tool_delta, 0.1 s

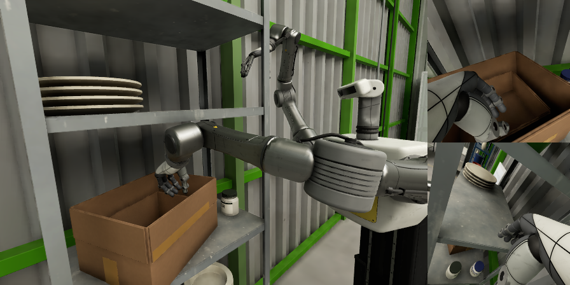R 209 -145 1022, -6 99 -8, -96 -8 -26, 104, tips 9 -10 133, 25 112 135, 7 113 135, -11 113 131. L -120 255 663, 22 91 35, 86 -1 -52, 15, tips 16 -35 135, 25 -66 135, 6 -66 136, -11 -67 131. Camera 479, -1 16 99, 100 4 0

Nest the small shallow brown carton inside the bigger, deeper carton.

R500499500500500500500 L508510485504500502503t500503500i500497501m500497500r500497500
